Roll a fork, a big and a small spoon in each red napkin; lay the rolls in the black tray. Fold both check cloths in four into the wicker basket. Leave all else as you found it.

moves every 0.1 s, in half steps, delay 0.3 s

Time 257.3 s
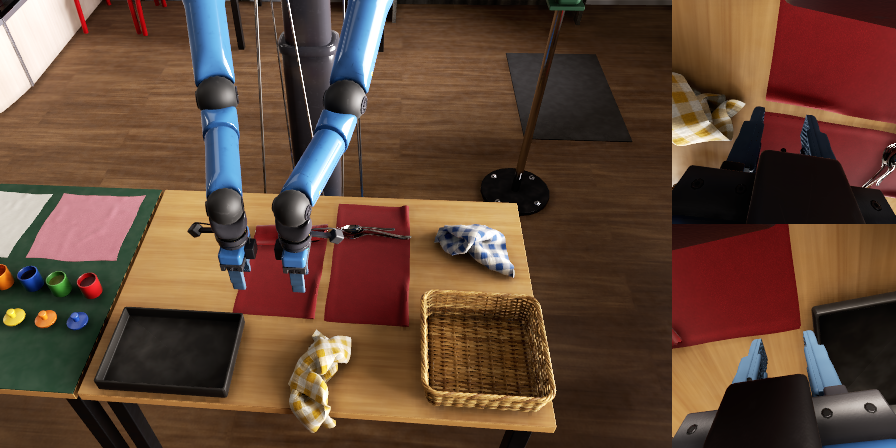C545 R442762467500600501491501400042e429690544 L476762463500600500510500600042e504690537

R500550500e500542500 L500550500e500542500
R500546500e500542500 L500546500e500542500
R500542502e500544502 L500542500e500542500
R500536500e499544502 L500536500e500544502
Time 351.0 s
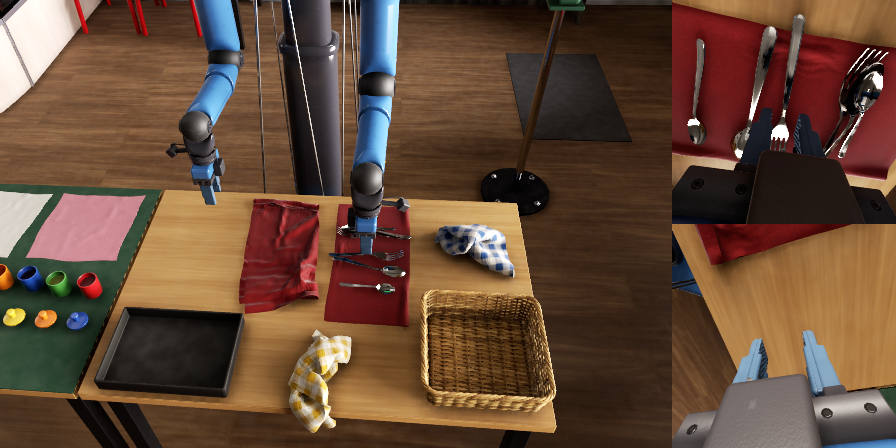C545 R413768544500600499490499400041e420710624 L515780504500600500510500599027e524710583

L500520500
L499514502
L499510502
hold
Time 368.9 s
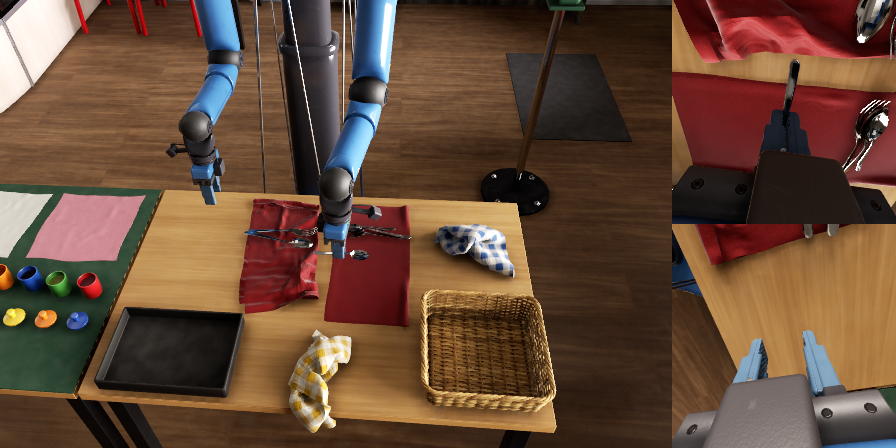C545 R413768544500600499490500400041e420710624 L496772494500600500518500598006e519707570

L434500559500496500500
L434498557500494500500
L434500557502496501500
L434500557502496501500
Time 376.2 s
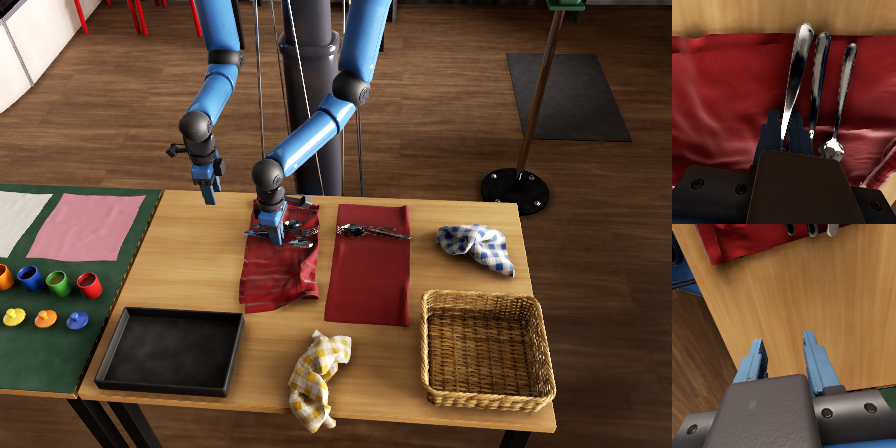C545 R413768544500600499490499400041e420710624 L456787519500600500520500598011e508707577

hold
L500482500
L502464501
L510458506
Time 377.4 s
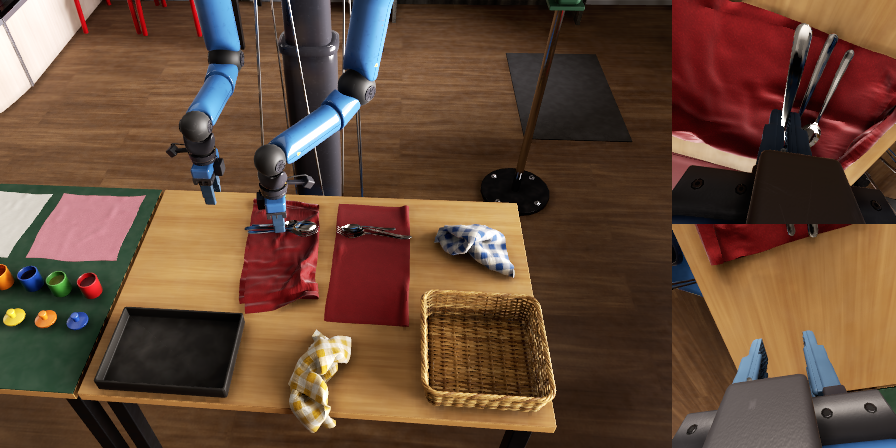C545 R413768544500600499490499400041e420710624 L459778521500600500483500598007e511709581

L500498500500404500500
L500498500500404500500
L500500500500404500500
L500500500500402500500
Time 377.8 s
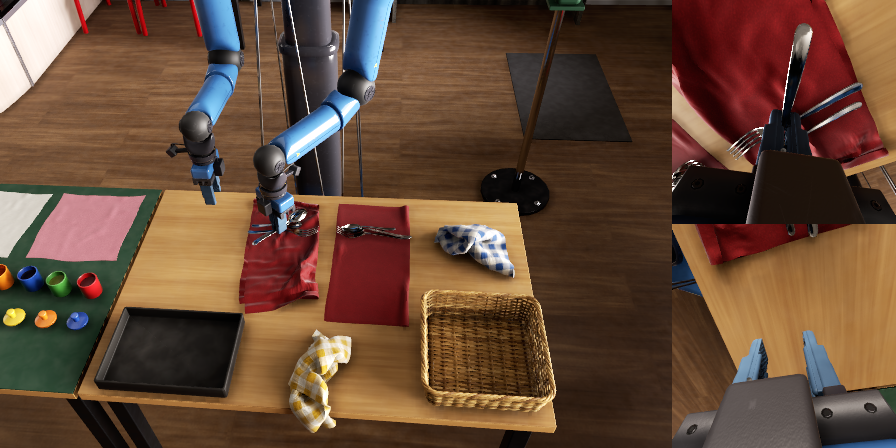C545 R413768544500600499490499400041e420710624 L458778521500600500422500563007e511709580

L500500500500402500500
L500500502500402500500
L500498500500404500500
L500498500500408500500
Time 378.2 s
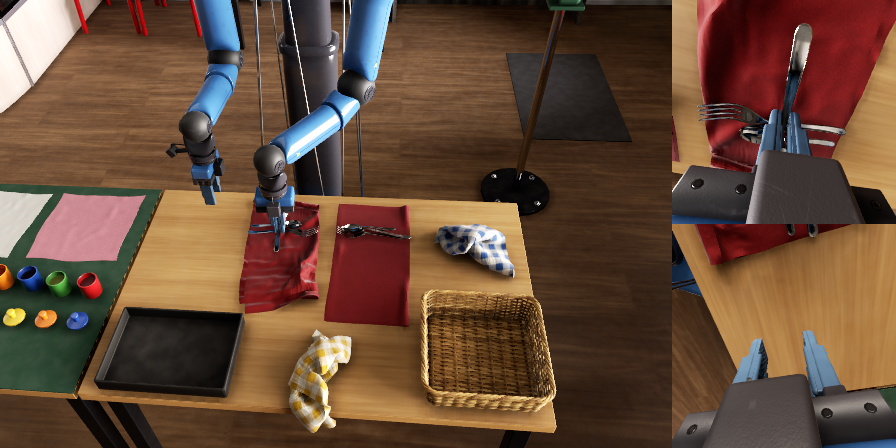C545 R413768544500600499490499400041e420710624 L458778521500600500401500484007e511709580

L500500500500412500500
L500500502500420500500
L500500500500432500500
L500498500500446500500
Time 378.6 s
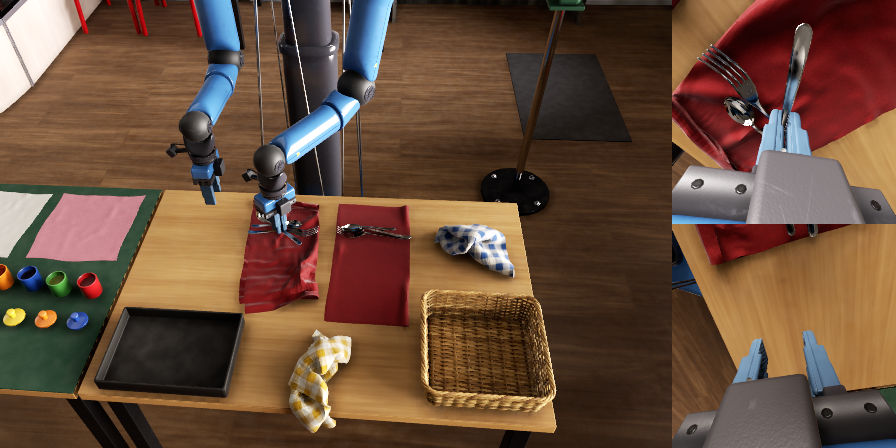C545 R413768544500600499490499400041e420710624 L458778521500600500430500429007e511709580

L500500500500458500500
L505512505500476500500
L508522506
L505524505
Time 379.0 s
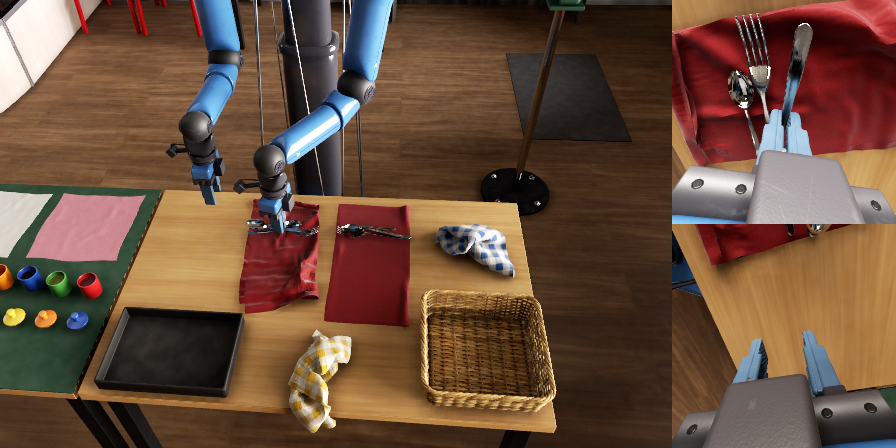C545 R413768544500600499490499400041e420710624 L458778521500600500475500403007e511709580

L500522502
L500518500
L500512500
hold
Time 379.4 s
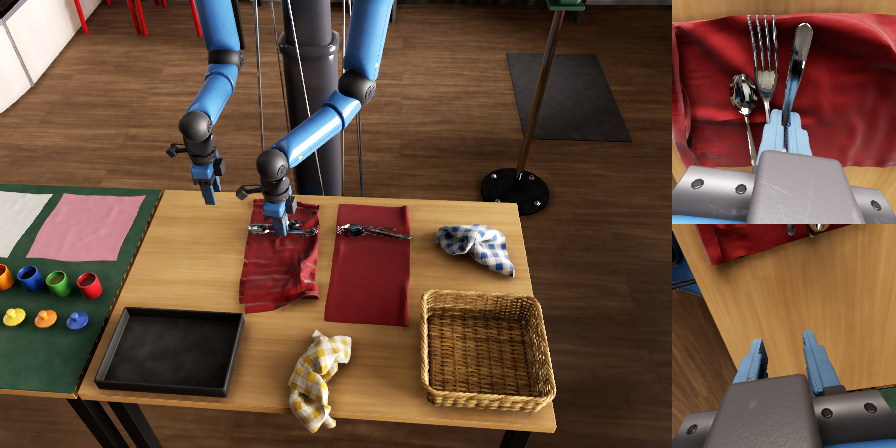C545 R413768544500600499490499400041e420710624 L460783522500600500478500402007e511709581

hold
hold
L500500500500500500507
hold
hold
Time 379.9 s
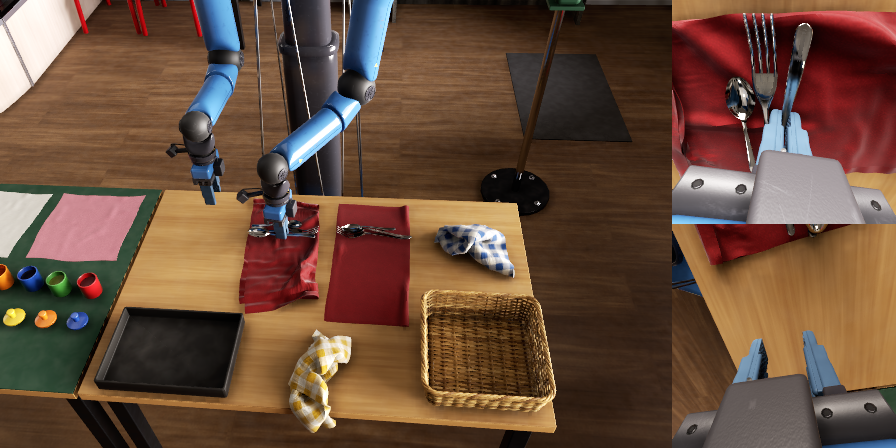C545 R413768544500600499490499400041e420710624 L460785522500600500478500403007e511709581

hold
hold
hold
hold
hold
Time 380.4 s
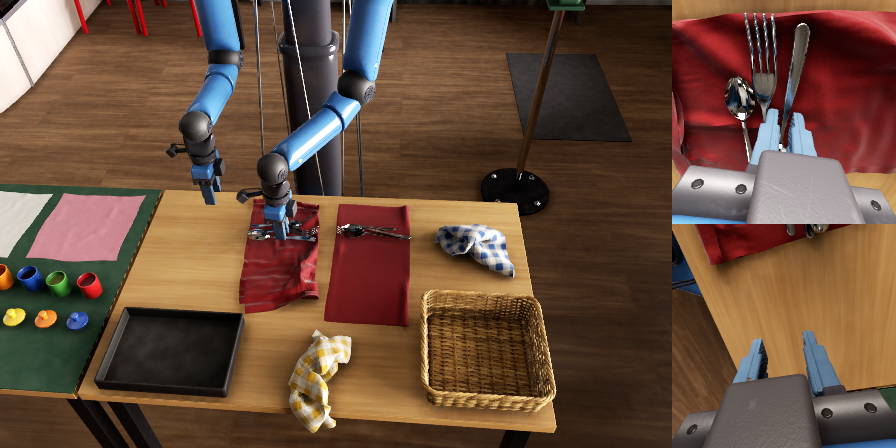C545 R413768544500600499490499400041e420710624 L459785522500600500478500403014e511709580

hold
R507500502 L500486500
R514502505 L500470502500502500506
R520502507 L505456503500514500500
R527502510 L510452506500534500509
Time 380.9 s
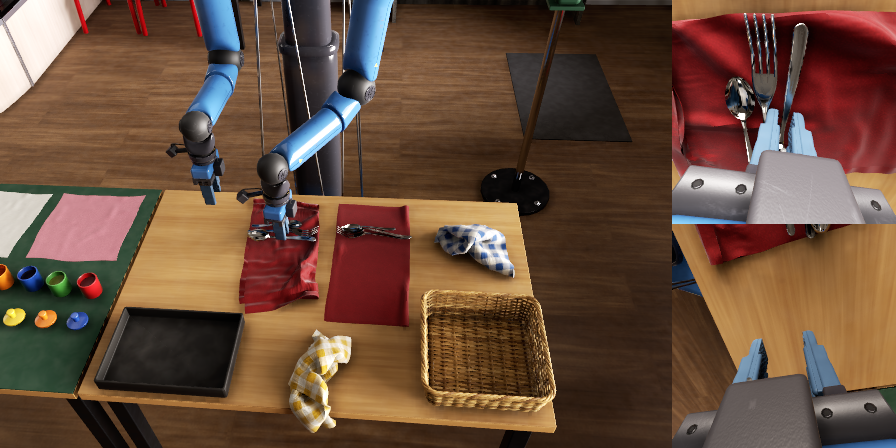C545 R413768544500600499490499400041e420710624 L460785522500600500478500403014e511709580

R529504511 L517466512500558500500
R529504509 L523484517500578500510
R530502507 L523492517500586500500
R531502509 L523494519500588500504
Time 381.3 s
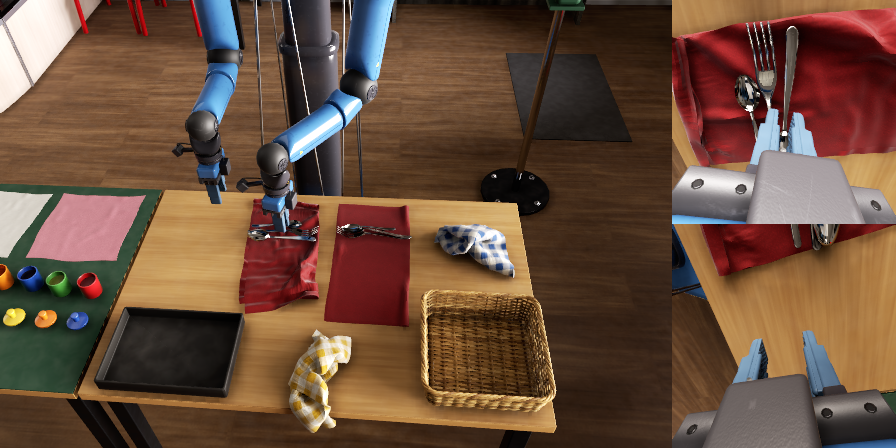C545 R417769545500600499490499400041e419710625 L461776523500600500465500406016e513709583

R529504509 L525494519500588500500
R527504510 L525496517500588500500
R529504509 L523496519500588500500
R529504509 L519498520500586500505
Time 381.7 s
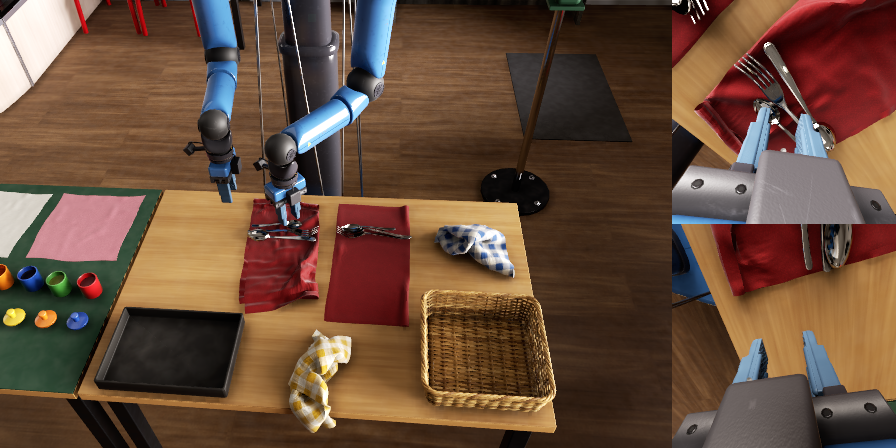C545 R425770547500600499490499400041e417710627 L466773527500600500412500452030e519711589

R529504509 L518500522500588500500
R529504509 L516502523500588500500
R529508508 L514504523500588498500
R527512508 L510504526500588498503
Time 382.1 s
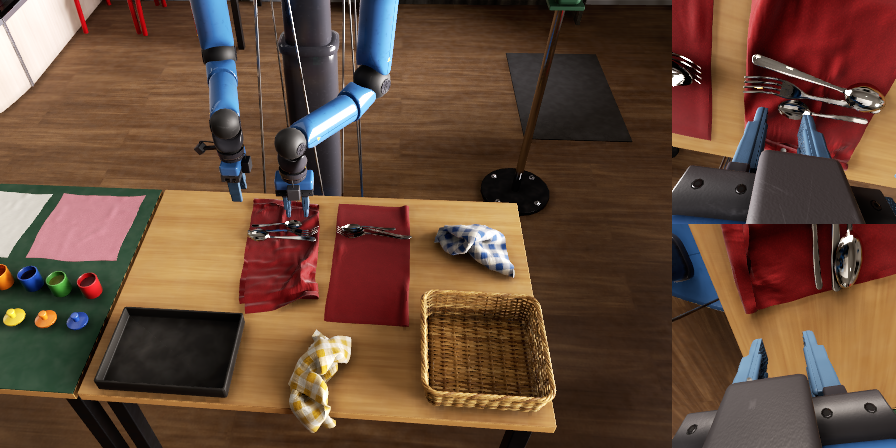C545 R431771549500600499490499400041e415709628 L471773531499600500402499518035e523711594

R524516505 L510504526500588500500
R523518503 L510504526500586500500
R523520503 L510506526500586500500
R521522501 L510510526500584500503
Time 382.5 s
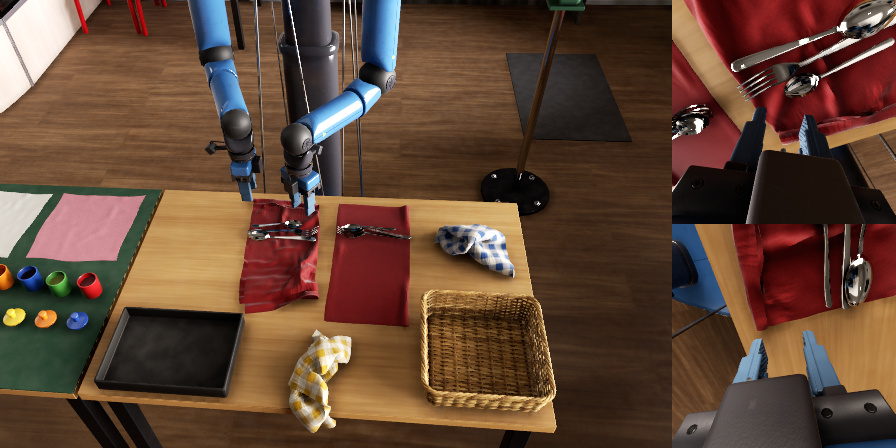C545 R437773551500600499490499400041e413709627 L474773536500600500429500570038e526712597

R517520502 L509518520500570500500
R515516501 L508524517500550500500
R510510500 L502524510500526500500
R508506500 L501518504
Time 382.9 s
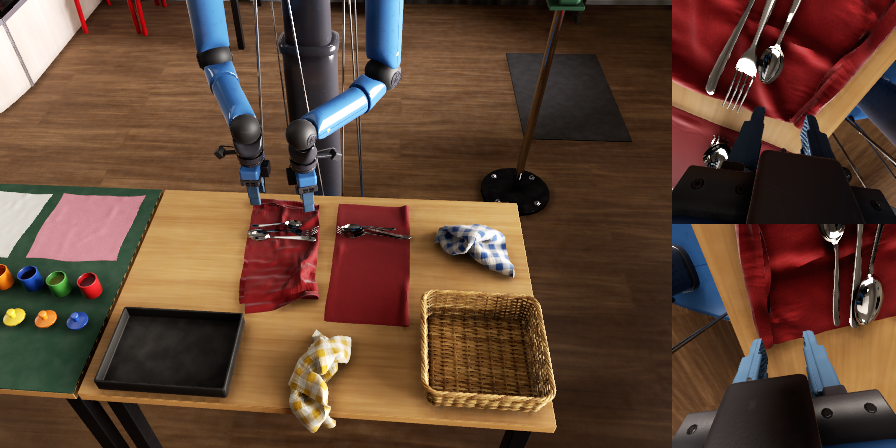C545 R442778551500600499490499400041e412710625 L477775542500600500493500600041e530711602

L500510500
hold
hold
hold
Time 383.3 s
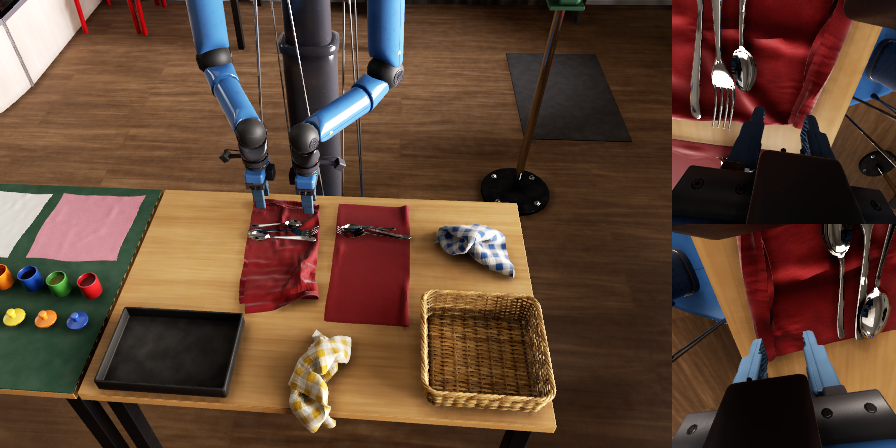C545 R444780551500600499490499400041e412710624 L478780544500600500510500599041e531711603

R499508506 L499506506
R499516513500500500497 L501516512500500500497
R498520517 L502522516
R500522518 L500522518
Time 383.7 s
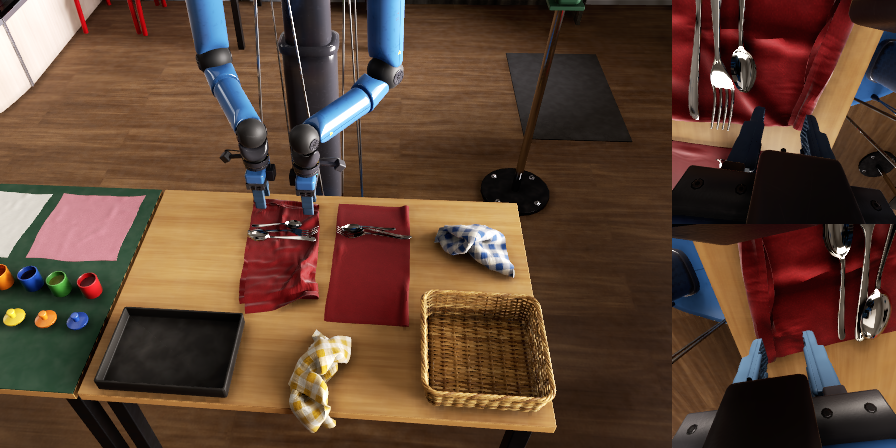C545 R444780551500600499490499400041e412710624 L478781544500600500510500599041e531711603

R500518516 L500518516
R500512510 L500512510
R499506506
L500500500500500500497
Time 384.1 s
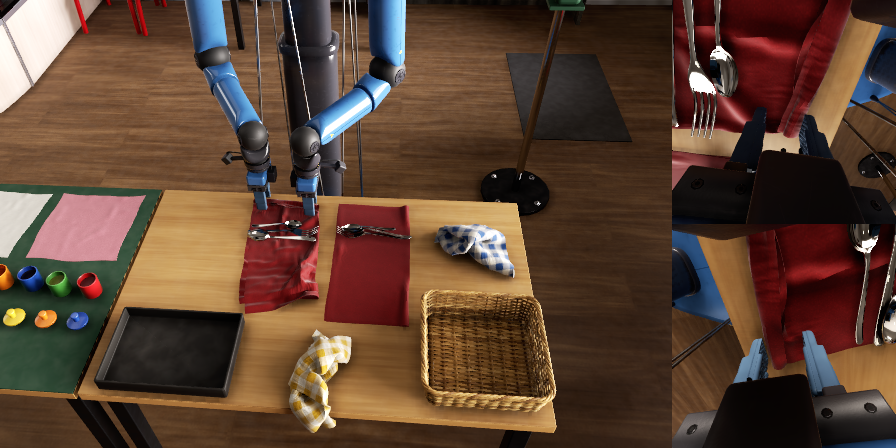C545 R444785555500600499490499400037e411710625 L478785548500600500510500599038e532711604

hold
hold
hold
hold
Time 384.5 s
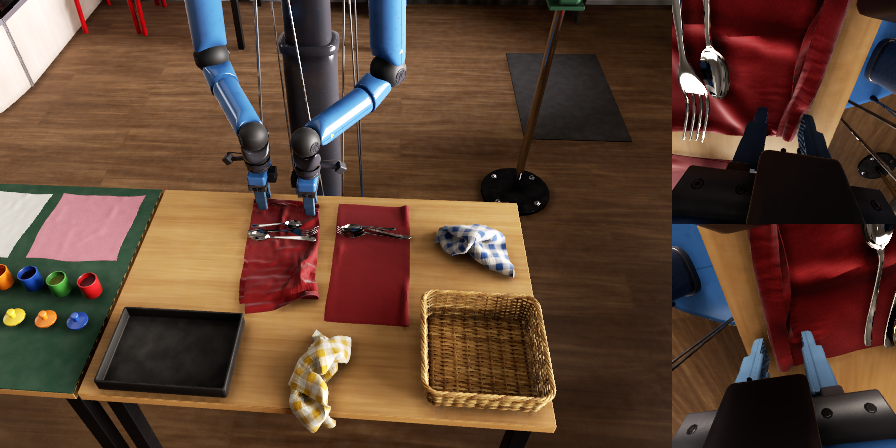C545 R444786556500600499490499400038e410709626 L478786549500600500510500599035e533711604

R500502500 L500502500
L500504500500500500503
R500504500 L500506500
R500504500 L500506500
R500502498500500500492 L500504498500500500494
R501500496 L499504496
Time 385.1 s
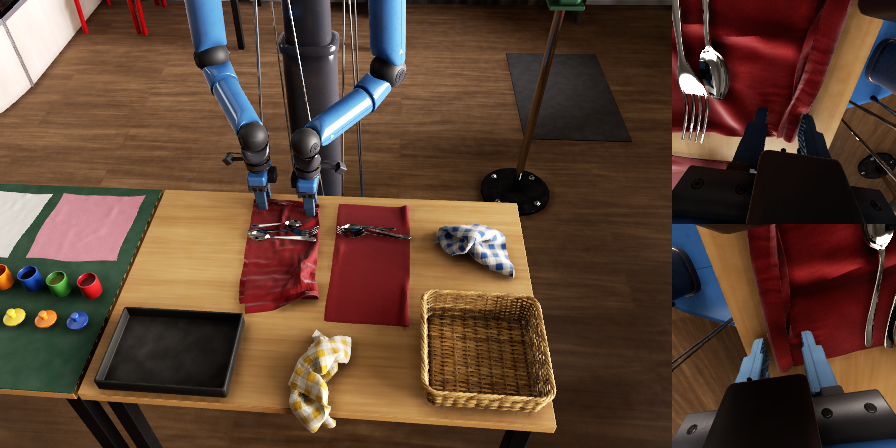C545 R444787556500600499490499400038e410709626 L478787549500600500510500599035e533711604

R501500494500500500485 L499506496500500500490
R499500494 L501506496500500500490
R499500494500500500493 L501506496502500500490
R501502494 L501506494502500500490
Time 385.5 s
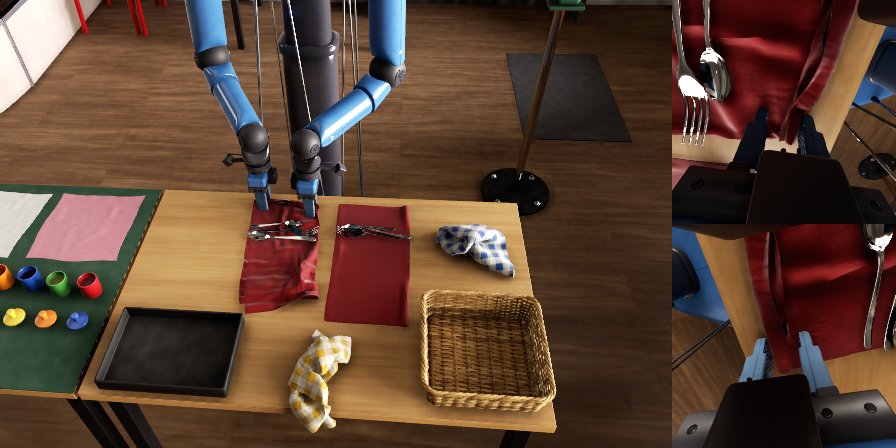C545 R444787555500600499490499400023e411709625 L478788548500600499510501599028e532711604

R501502494500500500493 L501506496502500500491
R499502494 L501506496
R499504494502500500495 L501506496500500500495
R501502494 L501506496
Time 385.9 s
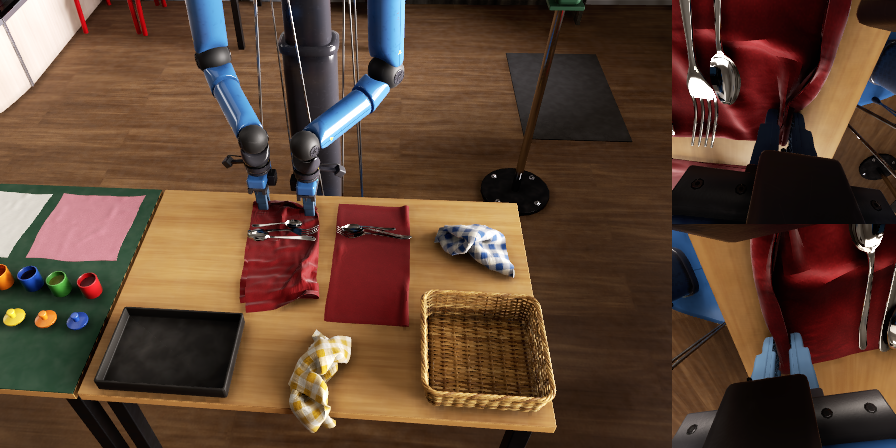C545 R444788554500600499490499400009e411710625 L477788547500600500510500599010e532711603

R499504494 L503506495
hold
hold
R500506498
